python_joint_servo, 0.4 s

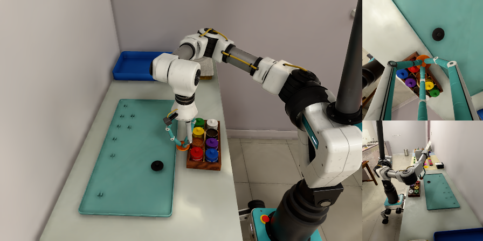R joints 114 41 -84 111 -80 99 -42, 491 -96 114, 1 -1 -100, 39 -92 2, 8, tips 0 -7 198, 10 5 199, -11 6 199. Torso joints 169. Base. Camera 482 488 753, 2 -74 -67, -100 -3 0
arm.servo_j([1.995, 0.720, -1.475, 1.935, -1.397, 1.729, -0.738])
arm.gripper.move(0.008)
arm.move_thumb(0.000, -0.007, 0.198)
arm.move_index(0.010, 0.005, 0.199)
arm.move_middle(-0.011, 0.006, 0.199)
torso.move(0.169)
base.move(0.000, 0.000, 0.000)

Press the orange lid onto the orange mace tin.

arm.servo_j([1.973, 0.931, -1.450, 2.143, -1.388, 1.748, -0.771])
arm.gripper.move(0.020)
arm.move_thumb(0.000, 0.010, 0.191)
arm.move_index(-0.019, -0.008, 0.185)
arm.move_middle(0.017, -0.009, 0.185)
